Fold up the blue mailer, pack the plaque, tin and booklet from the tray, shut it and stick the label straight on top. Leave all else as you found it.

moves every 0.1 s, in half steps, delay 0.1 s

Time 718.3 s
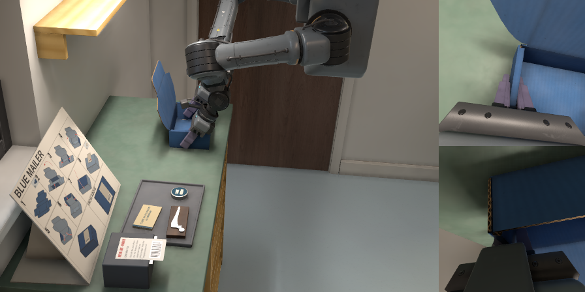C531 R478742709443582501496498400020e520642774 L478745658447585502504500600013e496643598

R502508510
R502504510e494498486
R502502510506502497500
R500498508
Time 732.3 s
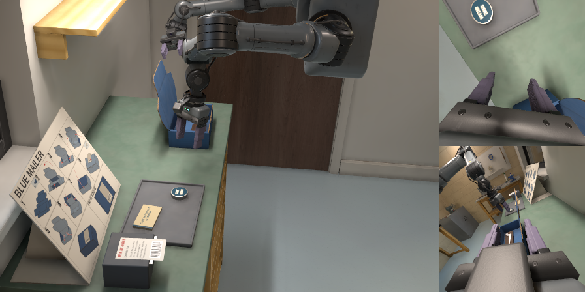C531 R463692729497509400404527505050e541658792 L483724623486599491430497572066e503616572

L490502394491568516500e583540373
L489508396491566516500e601558373
L491516403491564516500e612554388
L494522417492556515500e607544411
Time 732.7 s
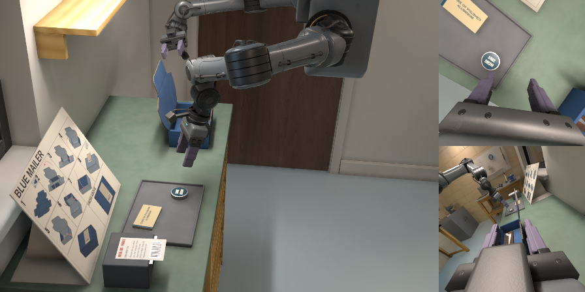C531 R463692729497509400404527505050e541658792 L481725600471596496474496597066e521624545

L497524435492544512500e589534440
L496518456495530509500
L496512475497518506500
hold
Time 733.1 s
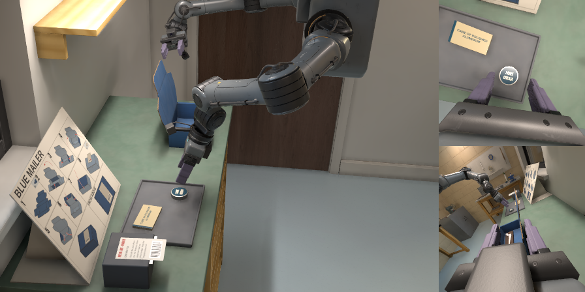C531 R463692729497509400404527505050e541658792 L480730588463593501504500600066e541631530

L500502497500504500500
L499498501500502500500
hold
L500504500
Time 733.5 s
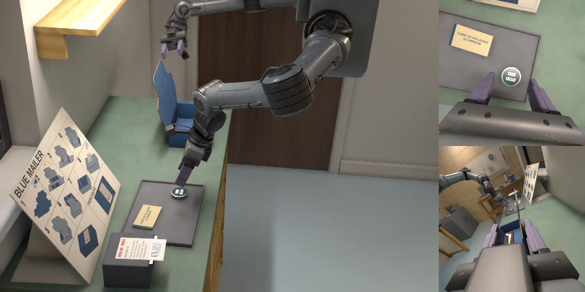C531 R463692729497509400404527505050e541658792 L480730587463593502506500600066e543632529

L499520501
L497534503500498500500
L496540504
L497540503e492524503
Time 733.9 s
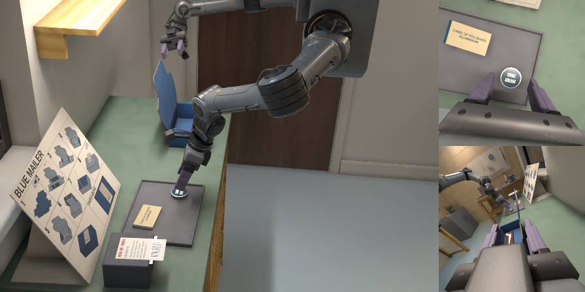C531 R463692729497509400404527505050e541658792 L480735587463593502506501600066e541633530

L499534501501500501500e499522501
L501528499
L500524500
L500522500
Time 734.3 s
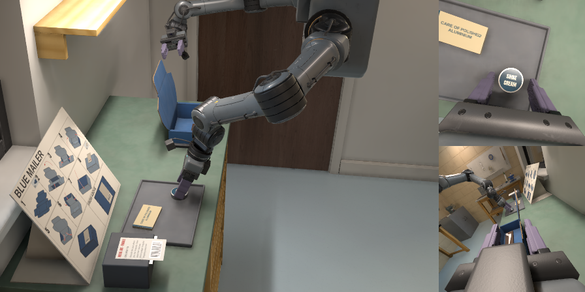C531 R463692729497509400404527505050e541658792 L479743587462593502505500600066e539637531

L500514500
hold
hold
L500500500500500500478
hold
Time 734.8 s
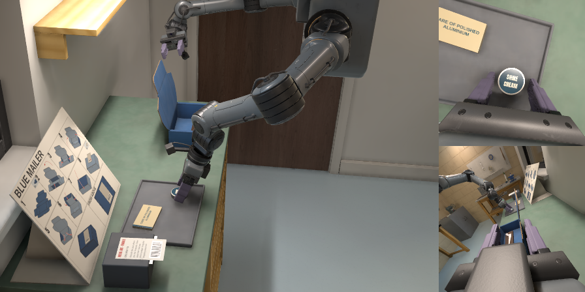C531 R463692729497509400404527505050e541658792 L479745587462593502505500600066e538638532

hold
hold
hold
hold
hold
L500500500500500500490
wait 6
L500482500
